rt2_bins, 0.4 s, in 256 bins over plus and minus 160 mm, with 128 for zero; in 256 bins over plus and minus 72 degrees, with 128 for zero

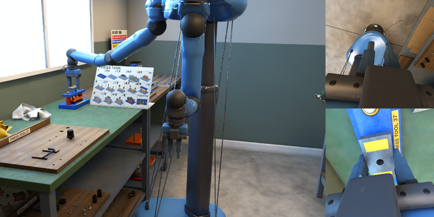R 492 -686 981, 0 0 -100, -80 60 0, 48. L 271 451 897, 0 0 -100, 87 -50 0, 21. Base. Camera 784 1491 1376, -39 -89 -24, -92 40 2

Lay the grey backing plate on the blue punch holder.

0 128 128 120 128 128 128 152 128 128 128 128 128 128 197 128 128 128
